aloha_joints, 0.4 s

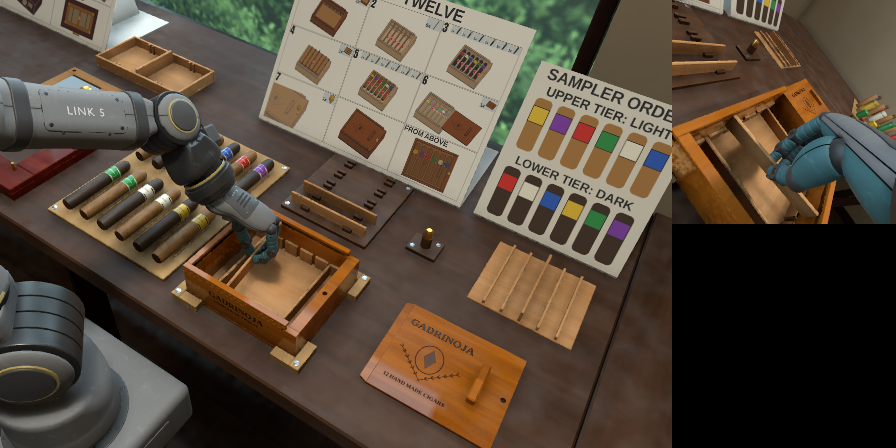R joints 44 -24 41 136 -26 54 89, 336 -87 53, 0 -1 -100, 19 -98 1, 0, tips 13 32 104, 20 45 105, 5 44 105. Torso joints 449. Base. Camera -89 -425 656, 63 33 -71, 53 -85 8
[0.764, -0.413, 0.715, 2.379, -0.447, 0.947, 1.549, 0.00, 0.013, 0.032, 0.104, 0.020, 0.045, 0.105, 0.005, 0.044, 0.105, 0.449, 0.000, 0.000, 0.000]

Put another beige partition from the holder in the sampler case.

[0.784, -0.392, 0.745, 2.368, -0.457, 0.967, 1.600, 0.00, 0.012, 0.041, 0.101, 0.019, 0.041, 0.103, 0.005, 0.037, 0.102, 0.449, 0.000, 0.000, 0.000]
